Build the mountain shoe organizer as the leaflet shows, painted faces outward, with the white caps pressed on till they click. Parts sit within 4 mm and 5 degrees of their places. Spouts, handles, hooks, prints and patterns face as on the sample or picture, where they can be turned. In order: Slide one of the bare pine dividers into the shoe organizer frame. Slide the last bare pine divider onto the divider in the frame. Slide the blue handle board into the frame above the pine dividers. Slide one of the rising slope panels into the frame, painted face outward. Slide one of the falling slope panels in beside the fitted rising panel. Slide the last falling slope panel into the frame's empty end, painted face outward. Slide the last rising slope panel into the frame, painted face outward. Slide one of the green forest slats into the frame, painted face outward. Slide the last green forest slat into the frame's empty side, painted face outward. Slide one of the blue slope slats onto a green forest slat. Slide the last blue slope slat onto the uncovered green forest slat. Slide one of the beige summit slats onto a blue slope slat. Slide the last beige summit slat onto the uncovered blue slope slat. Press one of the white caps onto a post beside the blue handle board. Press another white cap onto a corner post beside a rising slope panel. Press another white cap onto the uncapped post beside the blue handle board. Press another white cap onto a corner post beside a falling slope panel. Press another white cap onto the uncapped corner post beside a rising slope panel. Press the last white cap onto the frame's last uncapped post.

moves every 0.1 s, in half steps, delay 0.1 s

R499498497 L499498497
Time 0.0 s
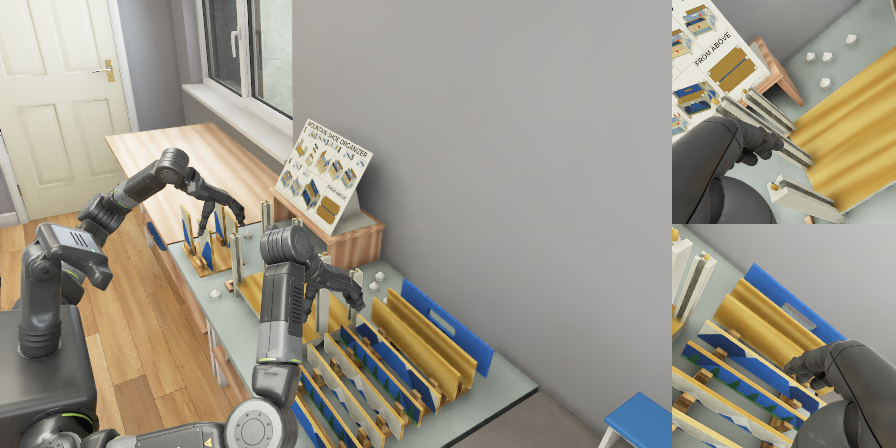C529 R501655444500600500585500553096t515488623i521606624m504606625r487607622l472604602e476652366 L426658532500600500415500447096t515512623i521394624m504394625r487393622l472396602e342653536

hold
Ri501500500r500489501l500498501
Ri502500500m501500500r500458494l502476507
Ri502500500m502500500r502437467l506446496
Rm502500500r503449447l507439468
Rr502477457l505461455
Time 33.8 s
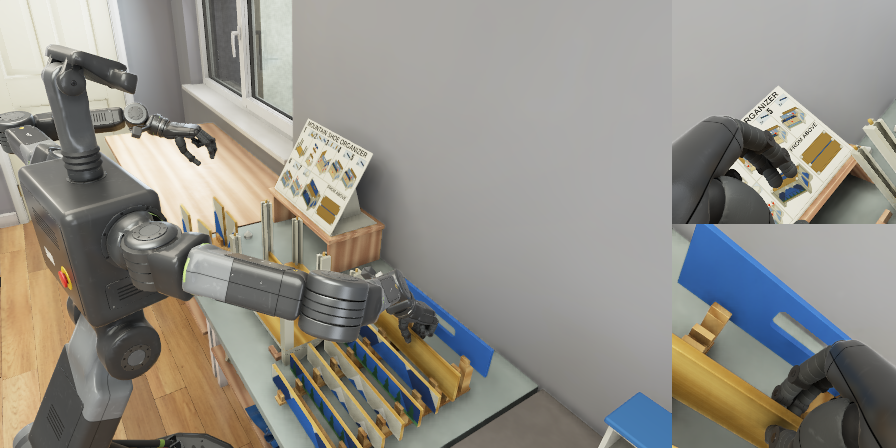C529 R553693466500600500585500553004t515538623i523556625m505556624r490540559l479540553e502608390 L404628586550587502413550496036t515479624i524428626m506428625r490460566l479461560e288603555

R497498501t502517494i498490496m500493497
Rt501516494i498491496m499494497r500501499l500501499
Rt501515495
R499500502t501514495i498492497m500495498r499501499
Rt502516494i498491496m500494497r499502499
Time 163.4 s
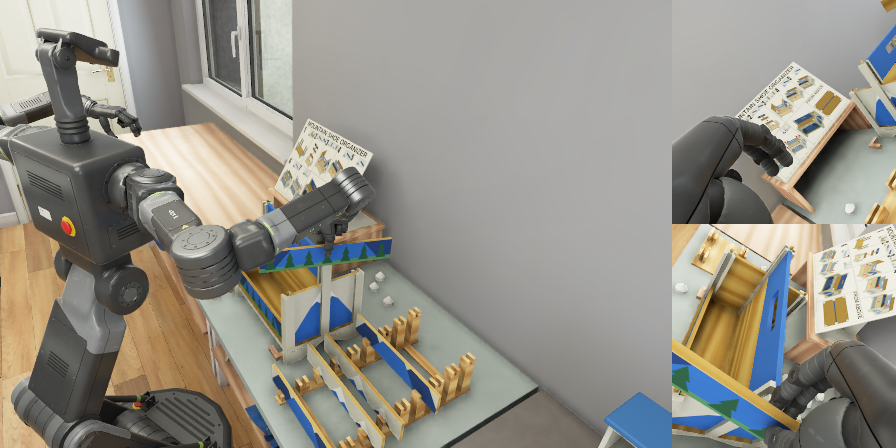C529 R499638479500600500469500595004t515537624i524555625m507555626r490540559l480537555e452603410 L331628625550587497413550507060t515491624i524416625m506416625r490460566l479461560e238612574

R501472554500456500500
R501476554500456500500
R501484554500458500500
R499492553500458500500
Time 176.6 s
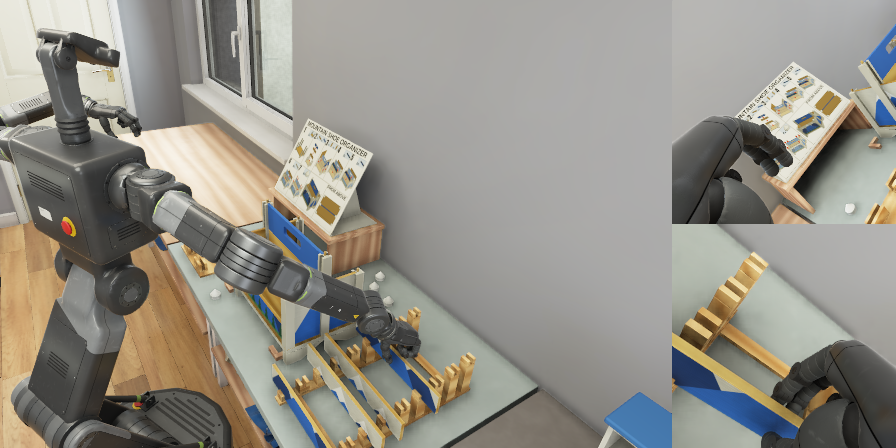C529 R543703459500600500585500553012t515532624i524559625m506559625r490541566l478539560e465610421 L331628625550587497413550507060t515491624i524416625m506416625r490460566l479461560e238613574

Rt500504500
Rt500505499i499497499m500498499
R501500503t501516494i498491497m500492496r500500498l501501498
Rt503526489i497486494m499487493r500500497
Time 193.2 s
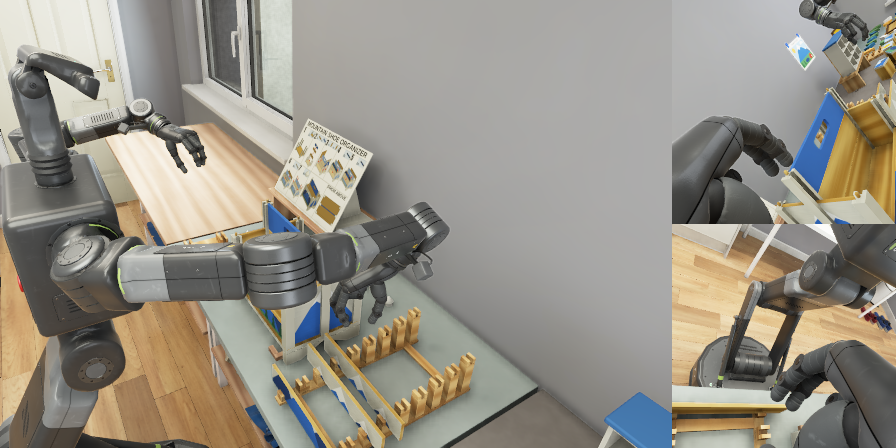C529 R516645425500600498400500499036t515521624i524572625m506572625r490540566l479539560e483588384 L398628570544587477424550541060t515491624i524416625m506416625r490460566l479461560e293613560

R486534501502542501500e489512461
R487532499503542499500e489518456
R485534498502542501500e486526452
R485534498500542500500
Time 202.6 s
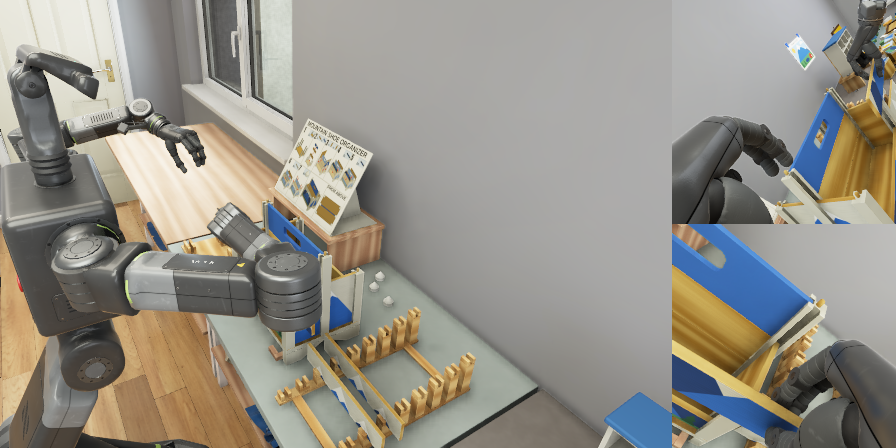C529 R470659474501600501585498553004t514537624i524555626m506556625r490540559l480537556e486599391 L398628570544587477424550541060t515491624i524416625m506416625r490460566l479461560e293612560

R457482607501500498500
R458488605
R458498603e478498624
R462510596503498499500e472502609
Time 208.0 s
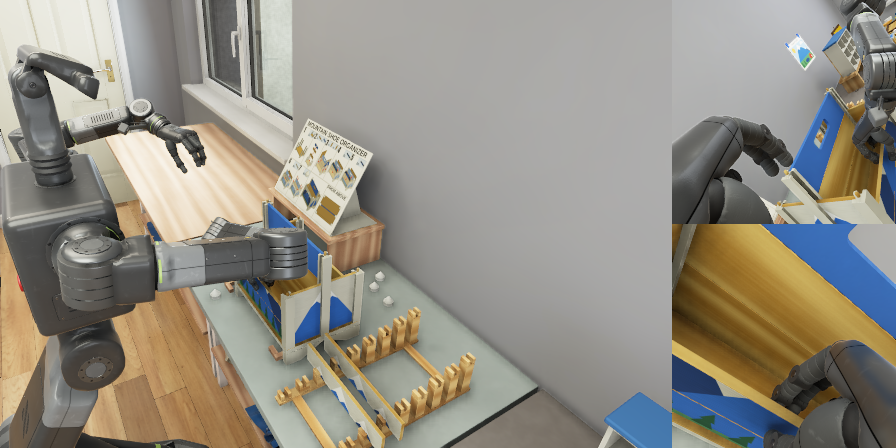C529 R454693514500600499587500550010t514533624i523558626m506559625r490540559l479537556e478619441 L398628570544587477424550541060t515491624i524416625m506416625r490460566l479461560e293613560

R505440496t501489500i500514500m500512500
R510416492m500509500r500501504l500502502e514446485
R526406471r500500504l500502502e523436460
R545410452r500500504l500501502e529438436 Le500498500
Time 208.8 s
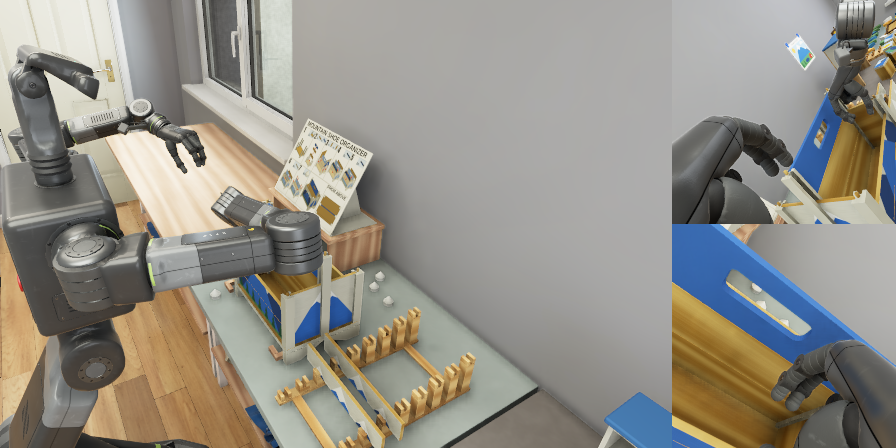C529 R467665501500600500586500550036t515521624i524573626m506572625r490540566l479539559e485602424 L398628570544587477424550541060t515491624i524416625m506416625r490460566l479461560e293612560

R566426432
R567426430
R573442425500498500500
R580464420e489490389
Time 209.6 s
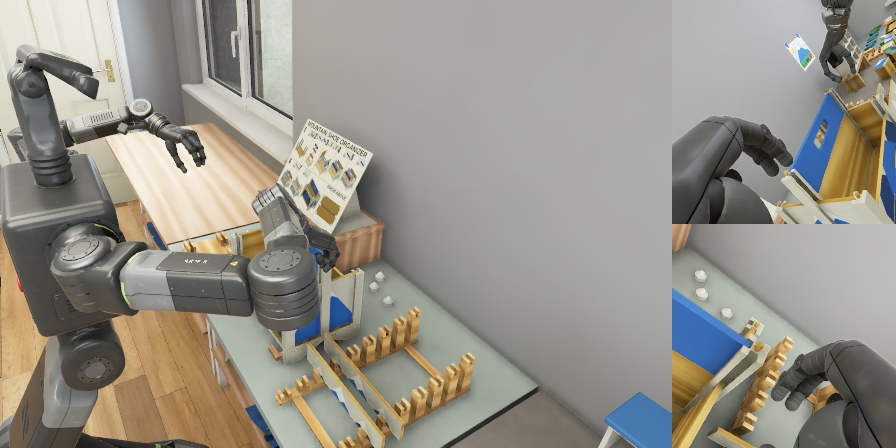C529 R494653474500600500586500551036t515521624i524573626m506572625r490540566l479539559e485596384 L398628570544587477424550541060t515491624i524416625m506416625r490460566l479461560e293612560

R556592445
R557594443e484538449
R557590443e484530460
R555590442e484532465
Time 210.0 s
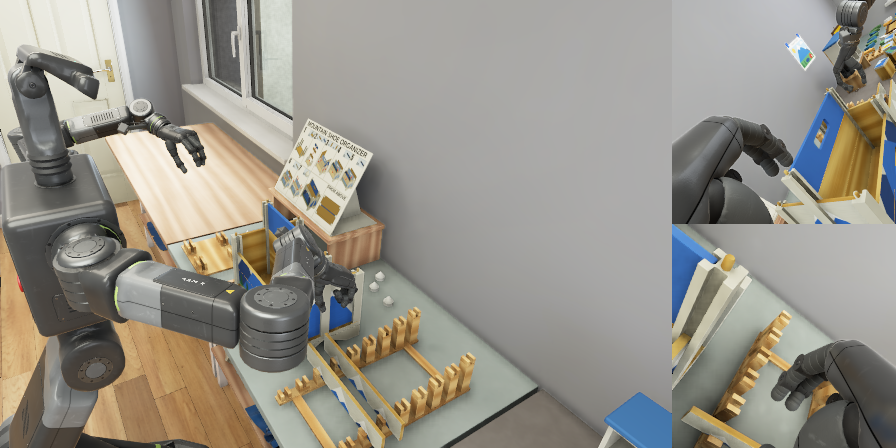C529 R505670463500600500585500552036t515521624i524573626m506572625r490540566l479539559e482605373 L398628570544587477424550541060t515491624i524416625m506416625r490460566l479461560e293612560

R555592442e485532470 Le500504500
R554590444e488526477
R552588447
R545572455500498500500
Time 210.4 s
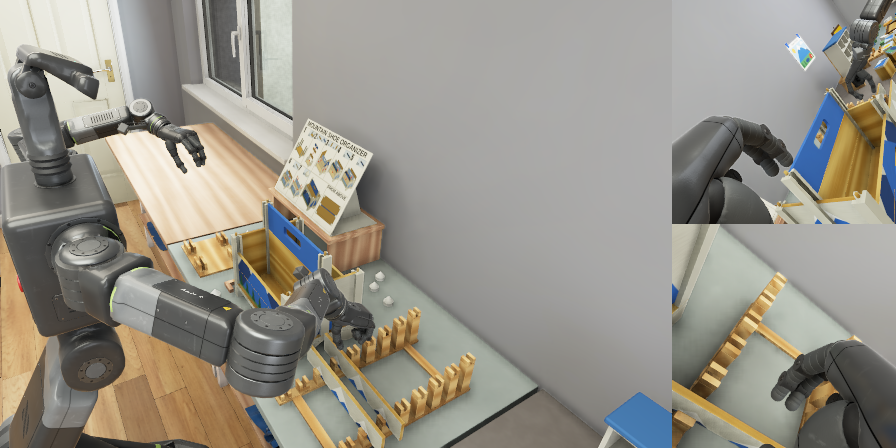C529 R516688452500600500585501552036t515521624i524573626m506572625r490540566l479539559e479611367 L398628570544587477424550541060t515491624i524416625m506416625r490460566l479461560e293613560

R535554465
R523536477
R512516488
hold
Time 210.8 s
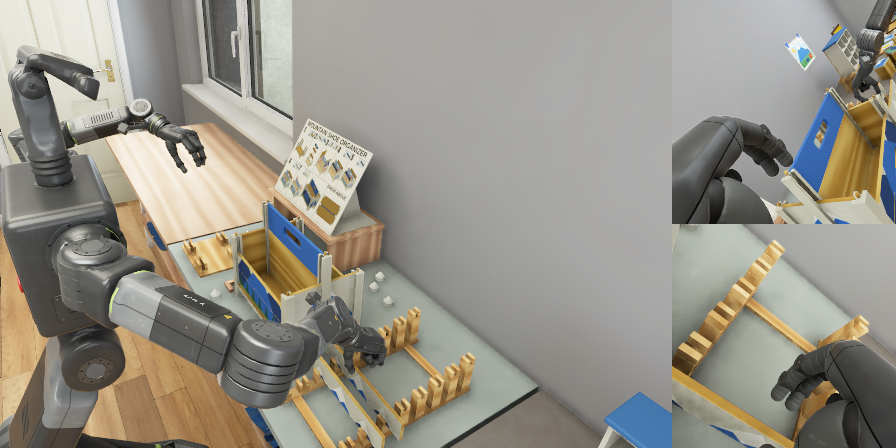C529 R522698446499600500585501553036t515521624i524573626m506572625r490540566l479539559e478615366 L398628570544587477424550541060t515491624i524416625m506416625r490460566l479461560e293613560

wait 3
L501498498
R499500502
hold
hold
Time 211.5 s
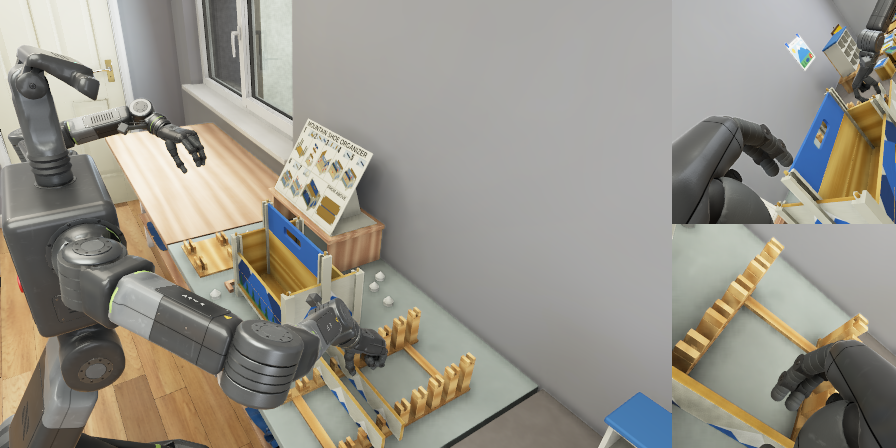C529 R522698446500600500585501553036t515521624i524573626m506572625r490540566l479539559e478615366 L398628570544587477424550541060t515491624i524416625m506416625r490460566l479461560e293613560

hold
R498506499t500503500i500495499m500497500
R498516496t500505500i500493499m500495500
R498528496502500501500i500494500m500495500
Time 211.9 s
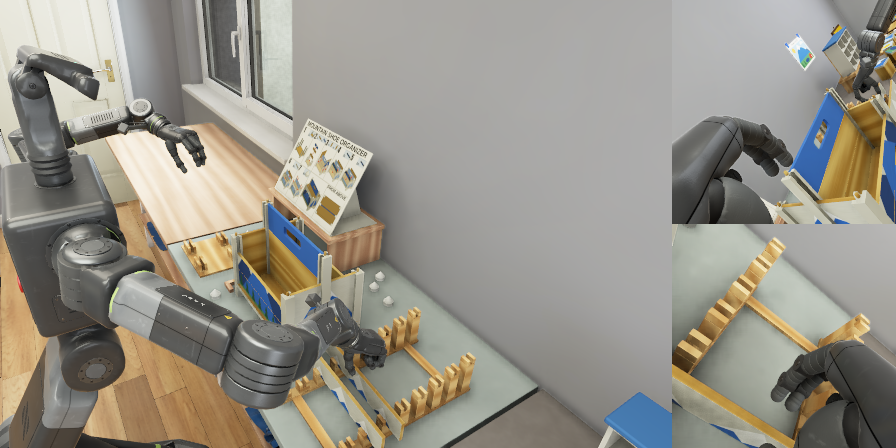C529 R522699446500600499585501553033t515523624i524570625m506571625r490540566l479539559e478615366 L398628570544587477424550541060t515491624i524416625m506416625r490460566l479461560e293613560

R499534497t500504500i500496500m500495500
R499534497t500504500i500496500m500495500
R501530498t500504500i500495500m500495500
R500522500t500504500i500495500m500495500
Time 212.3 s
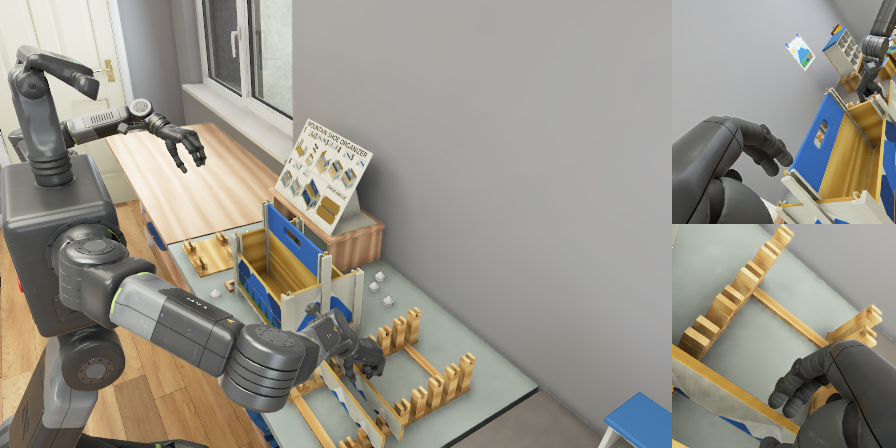C529 R521706446499600500585501553021t515528624i524564625m506564625r490540566l479539559e478618367 L398628570544587477424550541060t515491624i524416625m506416625r490460566l479461560e293613560

R500516500t500504500i500495500m500495500
Rt500504500i500495500m500495500
R501502498t500504500i500496500m500496500
Rt500504500m500497500
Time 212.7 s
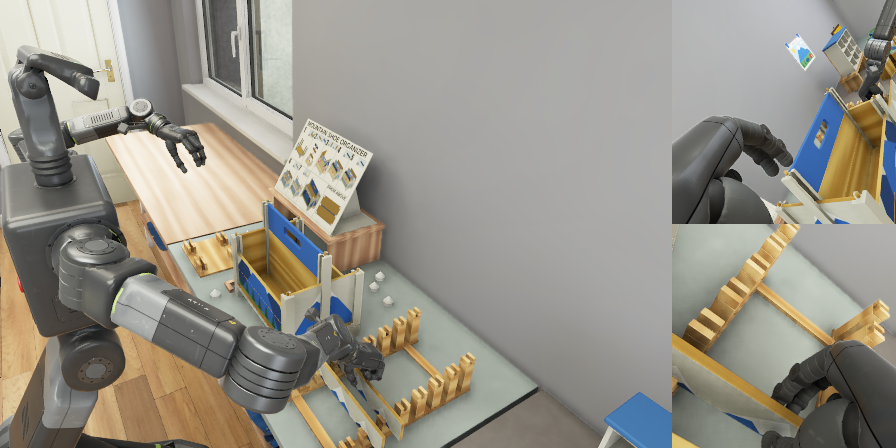C529 R521709446499600500585501553010t515533624i524558626m506558625r490540566l479539559e479620368 L398628570544587477424550541060t515491624i524416625m506416625r490460566l479461560e293613560

Rt500504500
Rt500508497i499495498m500496498r500500499
Rt502518493i498490496m499491495r500500497l501501498
Rt502522490i498488495m499488494
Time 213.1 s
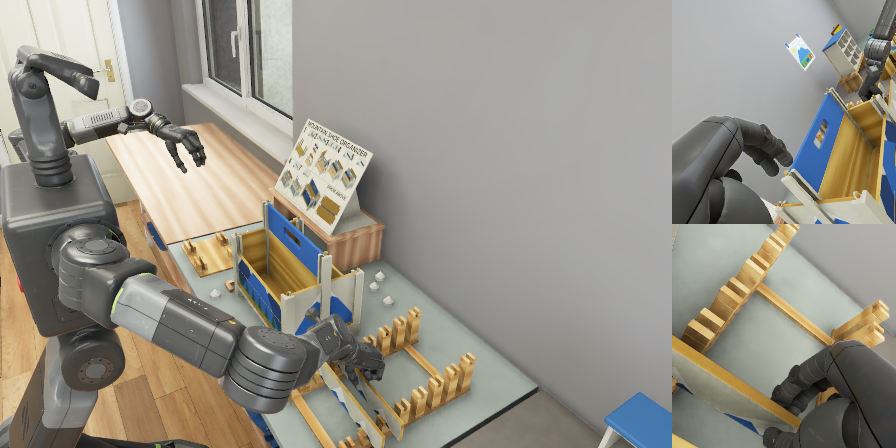C529 R521709446499600500585501553006t515536624i524556625m506556625r490540566l479539559e479620368 L398628570544587477424550541060t515491624i524416625m506416625r490460566l479461560e293613560

Rt502521491m499489494r500500497l501500497
Rt503522491i497488495m499489494r500500497l500500497
Rt503523490i497487495m499488494
Rt503522490i497488495m500489494r500500497l500500498
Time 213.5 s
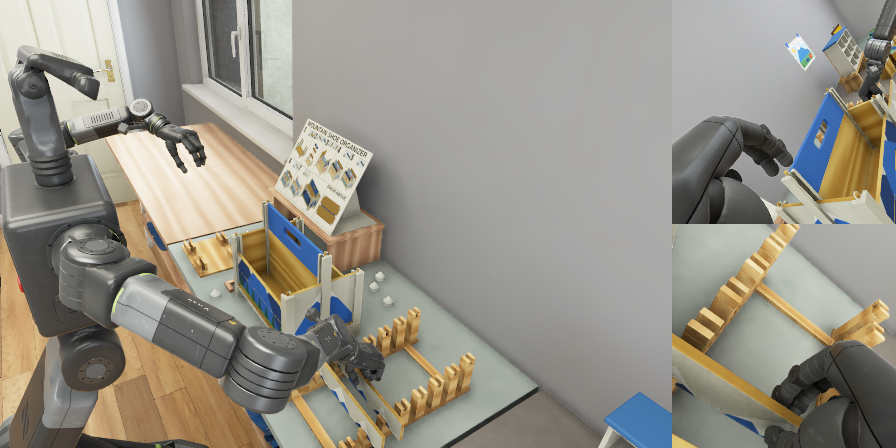C529 R522709446499600500585501553004t515537623i523556625m505556625r490540562l479539556e479620368 L398628570544587477424550541060t515491624i524416625m506416625r490460566l479461560e293613560

Rl502498500
hold
Rt503522491
hold
hold
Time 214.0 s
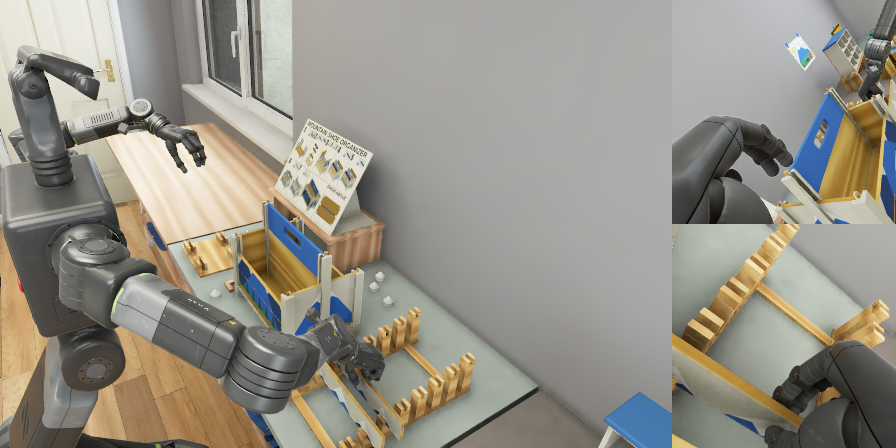C529 R522709446499600500585500553004t515537623i523555625m507556624r491540560l480538555e479620368 L398628570544587477424550541060t515491624i524416625m506416625r490460566l479461560e293613560

hold
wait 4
R500486500
R500468500
R500436500e496468484
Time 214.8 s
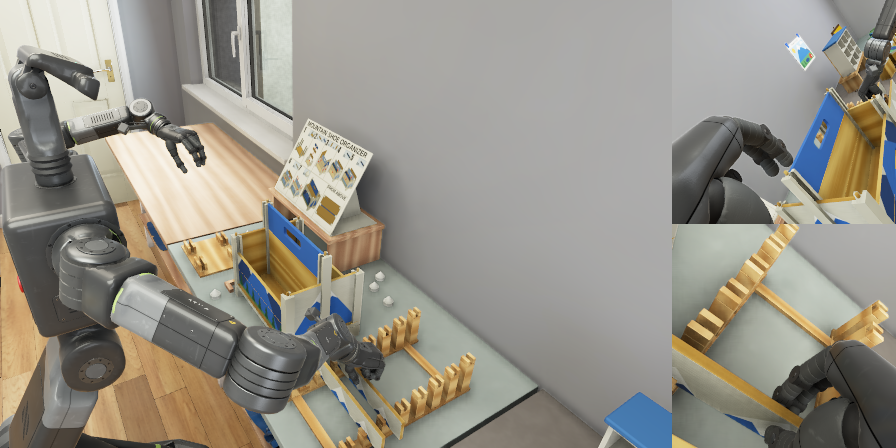C529 R522707446499600500585501553004t515537623i523555625m507556624r491540560l480538555e479620368 L398628570544587477424550541060t515491624i524416625m506416625r490460566l479461560e293613560

R497410501e493458477
R494390506e490452473
R490382508e489456475
R489376510500500500500e492454482
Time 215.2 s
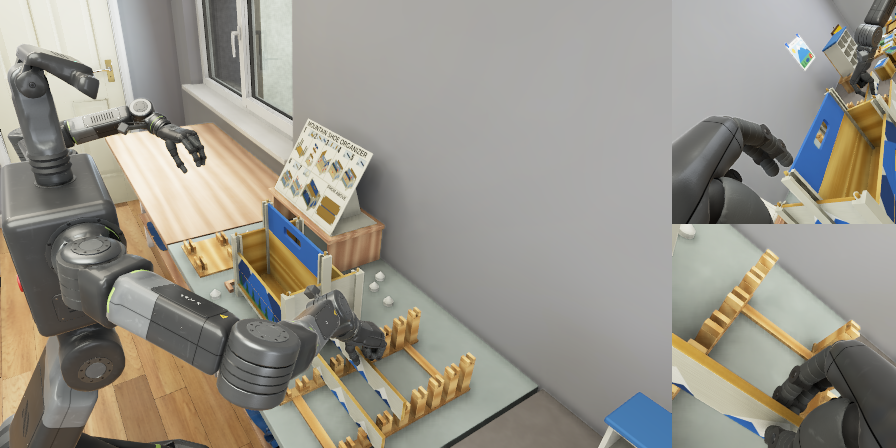C529 R521690447499600500585500553004t515537623i523555625m507555624r491540560l480538555e477613364 L398628570544587477424550541060t515491624i524416625m506416625r490460566l479461560e293613560

R488374512
R488374512
R488374512
R488374512
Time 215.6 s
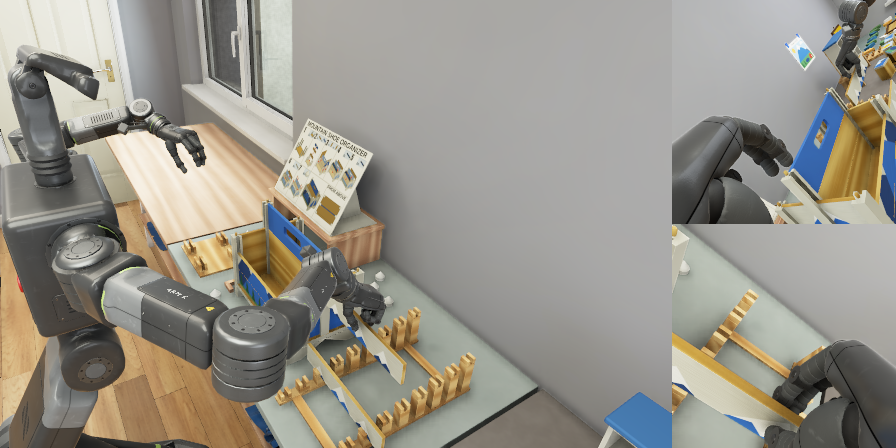C529 R518666449500600500585500553004t515537623i523555625m507555624r491540560l480538555e475605361 L398628570544587477424550541060t515491624i524416625m506416625r490460566l479461560e293613560

R486378515
R476390525e506462517
R462408540e511458528
R441450560e520464544
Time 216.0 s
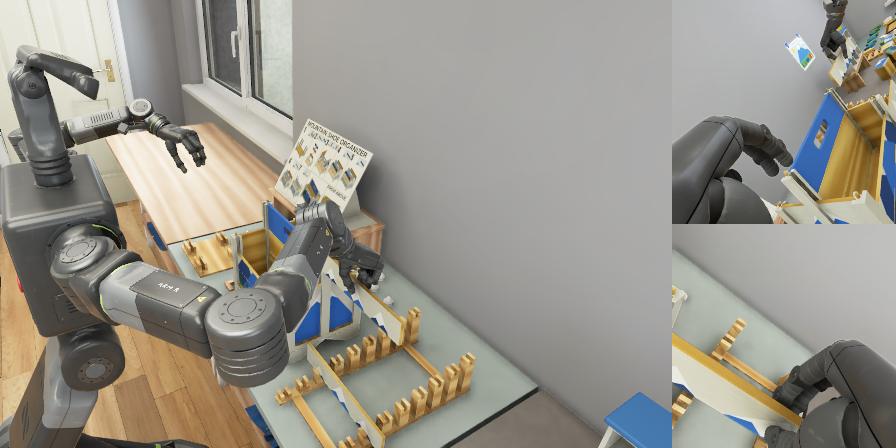C529 R515644452500600501585500553004t515537623i523555625m507555624r491540560l480538555e475598361 L398628570544587477424550541060t515491624i524416625m506416625r490460566l479461560e293613560

R426492577e528478559
R417522585e532484575
R416528587e532486587
R414530586e531488593
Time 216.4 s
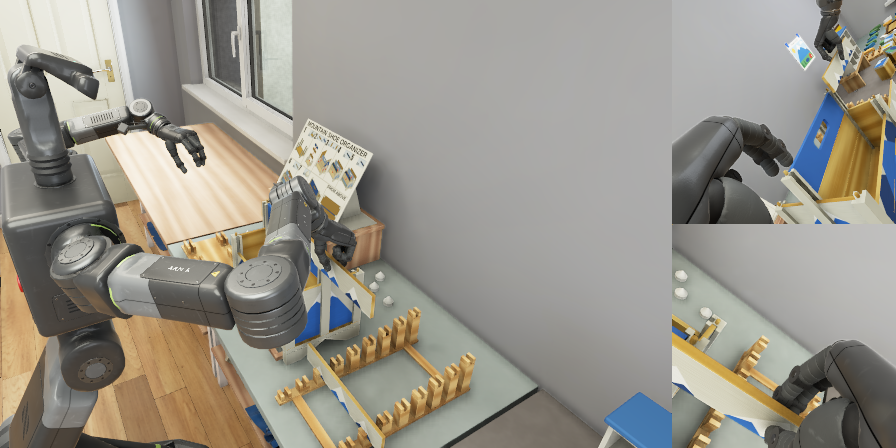C529 R500642467500600500585500553004t515537623i523555625m507555624r491540560l480538555e480593372 L398628570544587477424550541060t515491624i524416625m506416625r490460566l479461560e293613560

R415528584e528494602
R415528584500498500500e521494613
R415528584e516496614
R415528584e508496619
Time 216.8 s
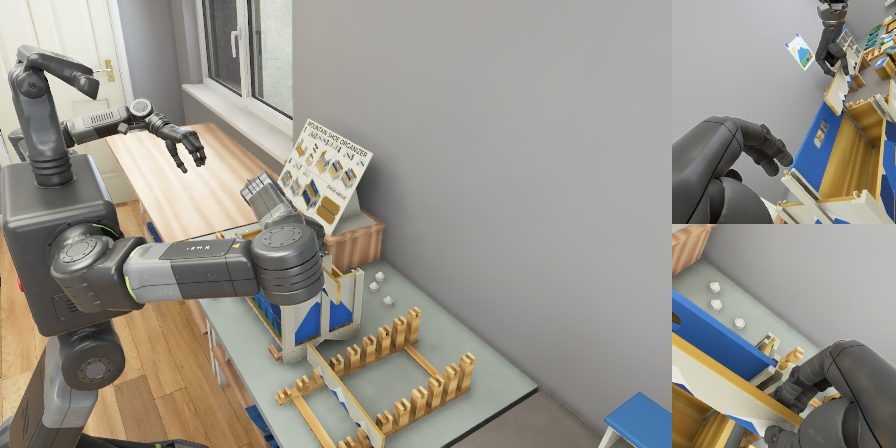C529 R484648484500600500585500553004t515537623i523555625m507555624r491540560l480538555e485591392 L398628570544587477424550541060t515491624i524416625m506416625r490460566l479461560e293613560

R415528584e500504626
R416526583e491508625
R417528581e482512624
R423528575e475512613
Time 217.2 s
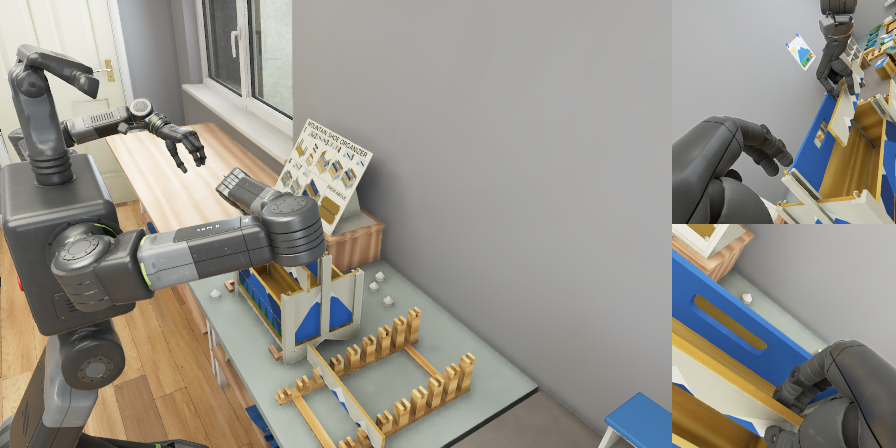C529 R467653501500600500585500553004t515537623i523555625m507555624r491540560l480538555e486591416 L398628570544587477424550541060t515491624i524416625m506416625r490460566l479461560e293613560

R431528569e473518600
R451528548e479520571
R469522528e485512545
R488514509502500501500
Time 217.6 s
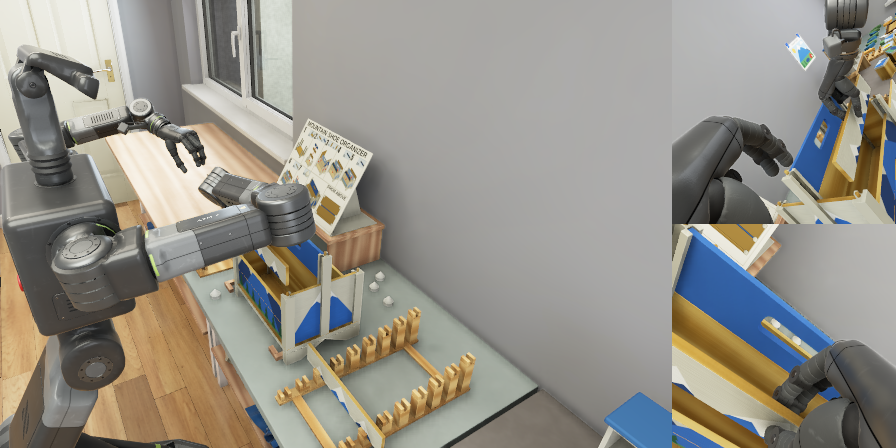C529 R455659513500600500585500553004t515537623i523555625m507555624r491540560l480538555e481595435 L398628570544587477424550541060t515491624i524416625m506416625r490460566l479461560e293613561

R497504501
hold
hold
hold
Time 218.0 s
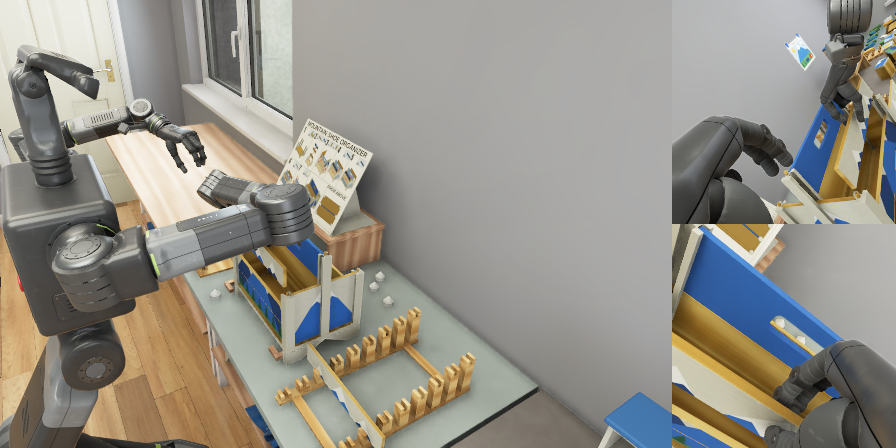C529 R454660514499600500584500553004t515537623i523555625m507555624r491540560l480538555e480595437 L398628570544587477424550541060t515491624i524416625m506416625r490460566l479461560e293613561

hold
hold
R500498496
hold
hold
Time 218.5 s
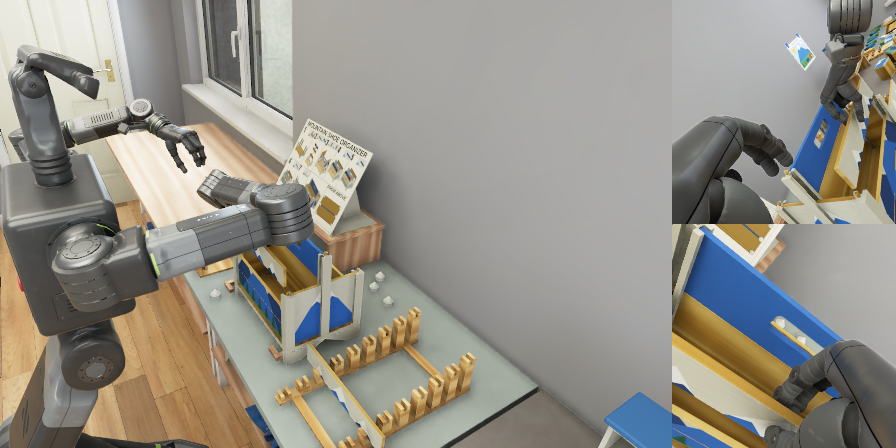C529 R454660514499600500584500554004t515537623i523555625m507555624r491540560l480538555e480596437 L398628570544587477424550541060t515491624i524416625m506416625r490460566l479461560e293613560

hold
R502504497503498499500
R503512495505498499500
R501518494505498499500
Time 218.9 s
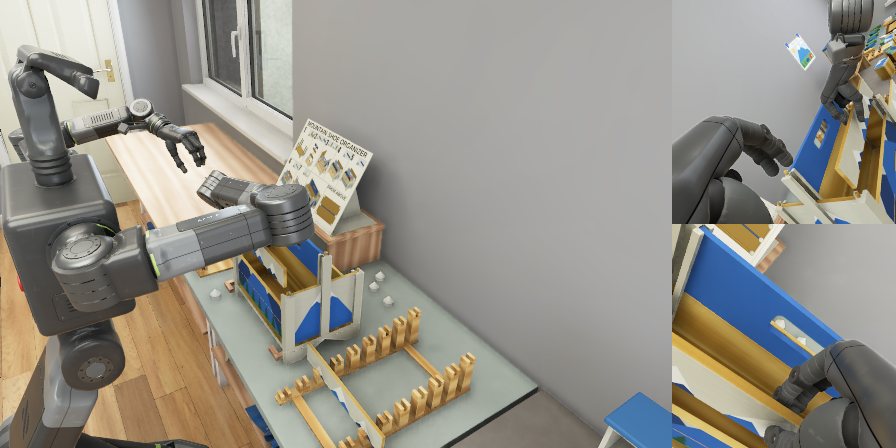C529 R454661514500600501584499554004t515537623i523555625m507555624r491540560l480538555e480596437 L398628570544587477424550541060t515491624i524416625m506416625r490460566l479461560e293613560

R502516497
R501516498
R501518498
R499526497
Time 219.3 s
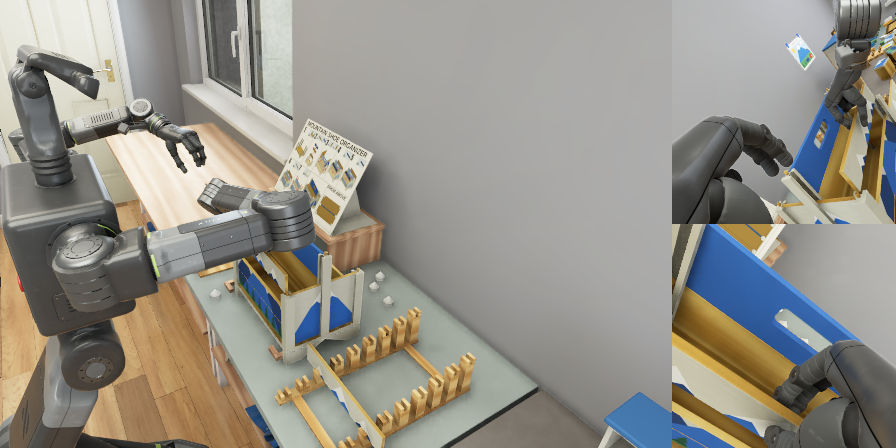C529 R454665514500600503584498555004t515537623i523555625m507555624r491540560l480538555e481598436 L398628570544587477424550541060t515491624i524416625m506416625r490460566l479461560e293613560

R499530497
R499534497
R499536497
R501538498
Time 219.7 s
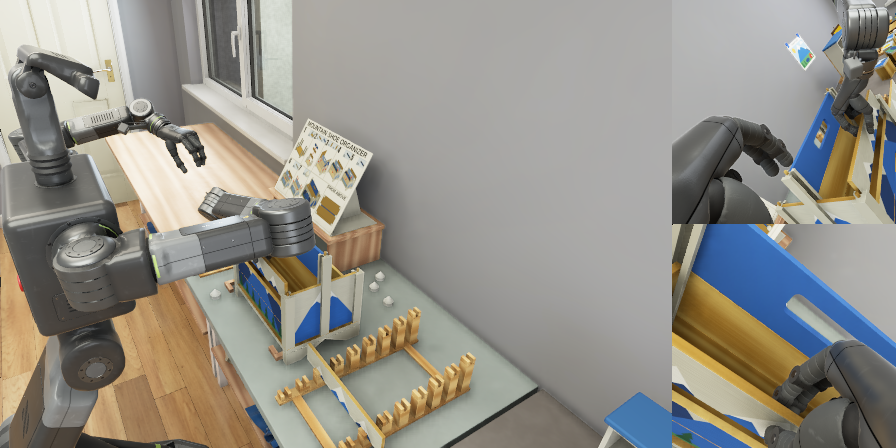C529 R454671513500600503584498555004t515537623i523555625m507555624r491540560l480538555e481602437 L398628570544587477424550541060t515491624i524416625m506416625r490460566l479461560e293613560

R501536498e499516506
R501530498
R499518497
R499508497
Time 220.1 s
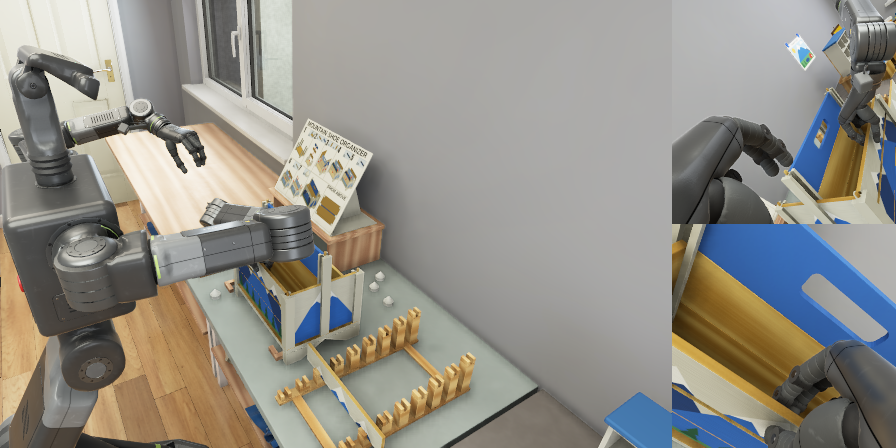C529 R454678514500600503584498555004t515537623i523555625m507555624r491540560l480538555e480606438 L398628570544587477424550541060t515491624i524416625m506416625r490460566l479461560e293613560

hold
hold
hold
R501500498t501511496i499494498m499494497l500499500 L504498498501498503500
Rt499500500i500499500m500499500l500500501 L507498500503496507500
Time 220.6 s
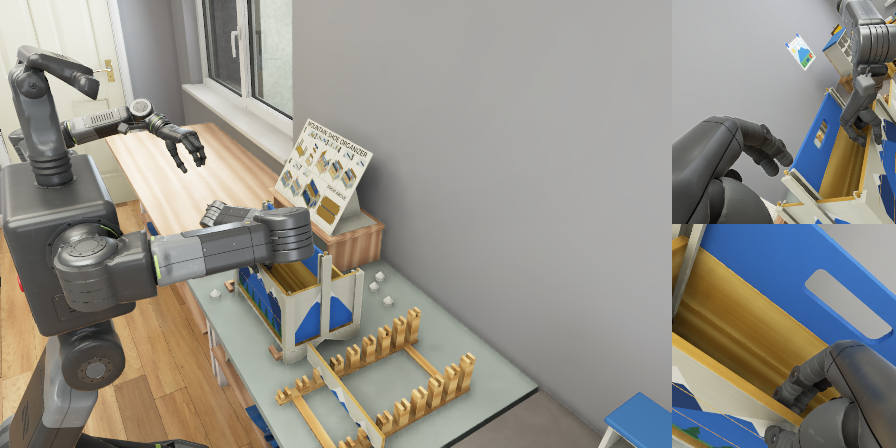C529 R454679513500600503584498555004t515537623i523555625m507555624r491540560l480538555e480607438 L398628570544587477424550541060t515491624i524416625m506416625r490460566l479461560e293613561

Rt500499500i500501500m500501500l500501500 L514500499507490511500
Rt500499500i500502500m500502500l500501500 L521500501509486517500
Rt500499500i500502500m500502500 L527502502509484524500
R499498497t500498500i500503500m500503500 L530502504511482528500
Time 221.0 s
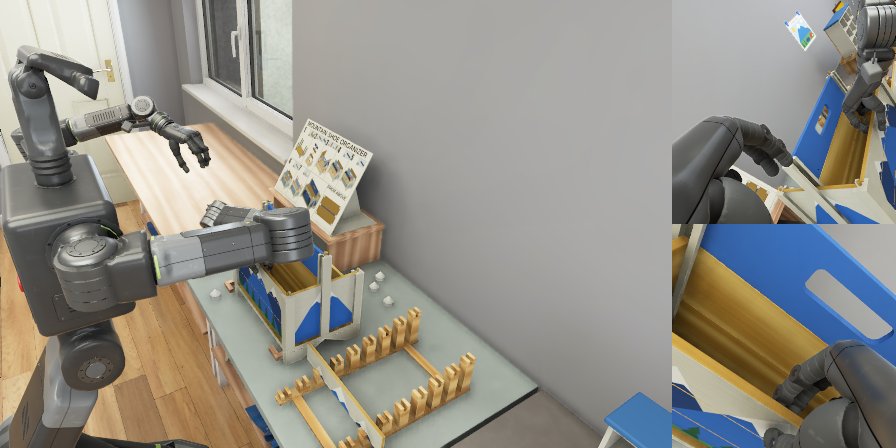C529 R454679513500600503584498555008t515535624i523558625m507557625r491540560l479538555e480607438 L401629571538591483417541538060t515491624i524416625m506416625r490460566l479461560e294612562

R501486498t500491500i500509500m500509500r500500502l500500502 L532502505512480530500
R501468498t500487500i500513500m500513500r500500503l500501503 L532502505510478529500
R503438495500496500500i501511500m500511500r500500504 L532502505509478528500
R507422488500490500500r499501503l500501503e510450471 L532502505509478528500
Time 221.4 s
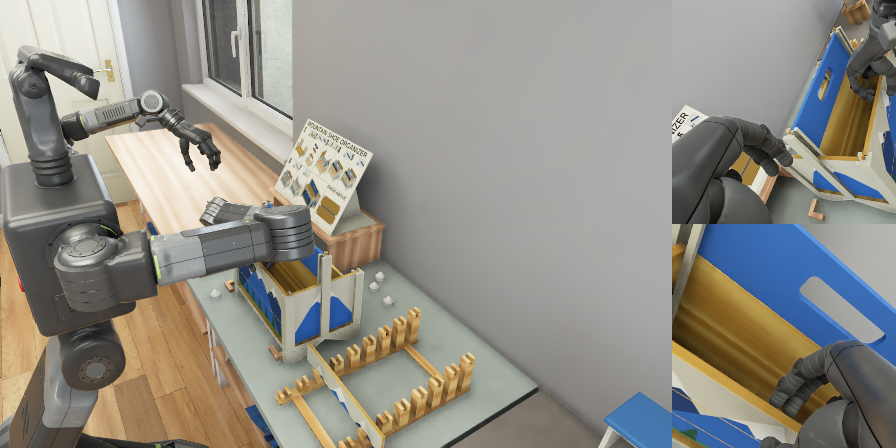C529 R454675513500600503584498555028t515525624i523568625m507568625r491540562l479538557e481606438 L406630573520598493406521528060t515491624i524416625m506416625r490460566l479461560e301608567

R516436477500476500500t500498501r500500502e516456449 L530500504507480527500
R524468468500464500500i500501500r500500502e520470431 L526500504507482523500
R527492462500458500500r500500502 L518502501504488516500e536494517
R527492462500458500500 L512498500503492511500
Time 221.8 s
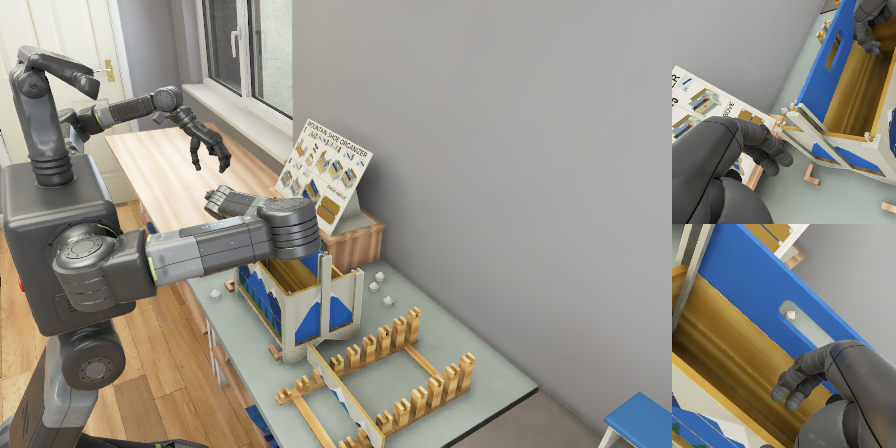C529 R458666509500600503573498568036t515521625i524572625m507572625r490540565l479539560e483598429 L411631574504600499401504516060t515491624i524416625m506416625r490460566l479461560e311605573

R527488462500458500500
R527494462500456500500
R527488462500456500500
R527488462500456500500
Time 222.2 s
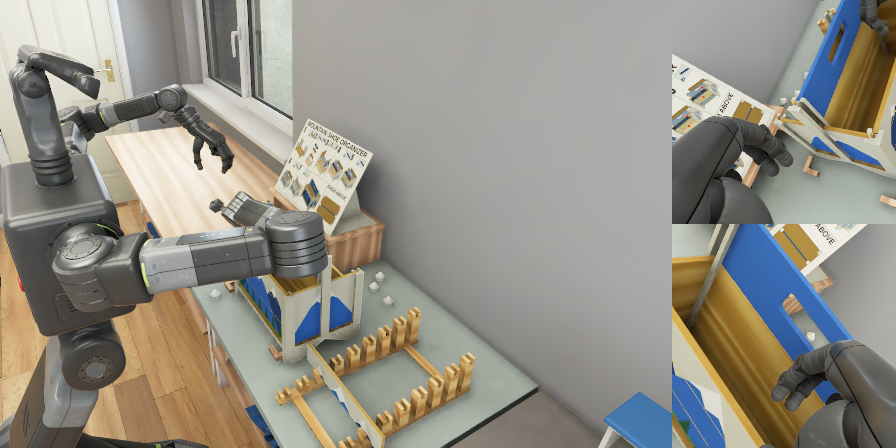C529 R463664503499600503550498586036t515521625i524572625m507572625r490540566l479539560e487596413 L412631575500600500401500514060t515491624i524416625m506416625r490460566l479461560e314604574

R528488461500458500500
R528492461500458500500
R528490461500456500500
R530490462500456500500
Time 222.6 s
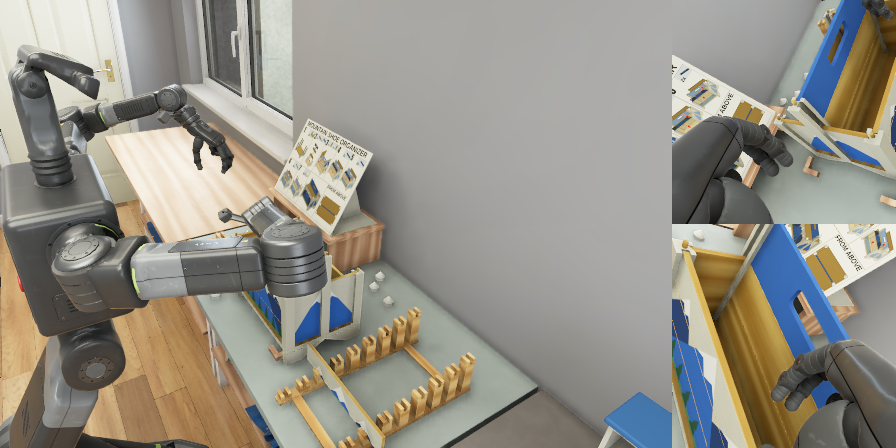C529 R468663495498600502524498597036t515521625i524572625m507572625r490540566l479539560e487594399 L412631575500600500401500514060t515491624i524416625m506416625r490460566l479461560e314604574

R529488464500456500500
R529490464500456500500
R527490462500456500500
R527490462500456500500
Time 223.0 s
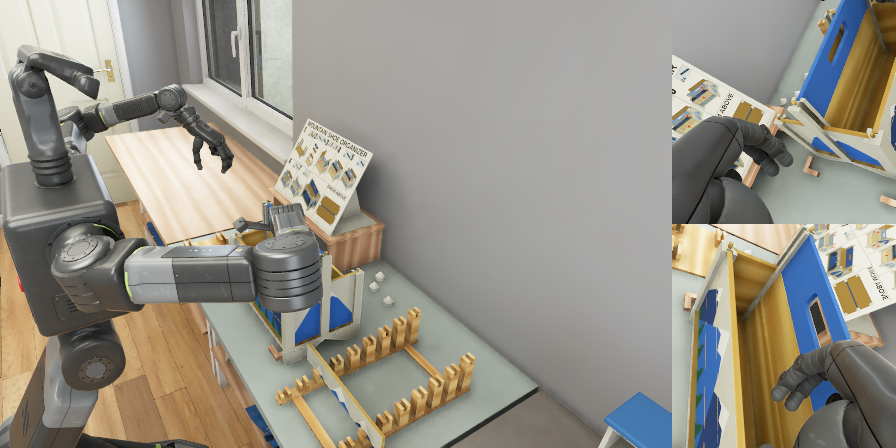C529 R474661489498600501495498600036t515521625i524572625m507572625r490540566l479539560e485594390 L412631575500600500401500514060t515491624i524416625m506416625r490460566l479461560e314604574

R528490461500456500500
R528492461500454500500
R527494462501454498500e499520490
R527500462499456497500
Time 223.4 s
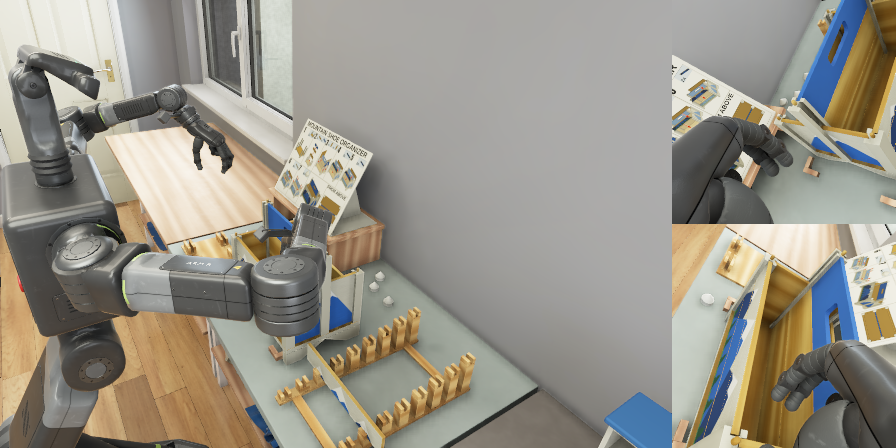C529 R479659482497600501466498594036t515521625i524572625m507572625r490540566l479539560e485599384 L412631575500600500401500514060t515491624i524416625m506416625r490460566l479461560e314604574

R527508462499456497500
R525514461500456500500
R527522462500456500500
R527528462500456500500
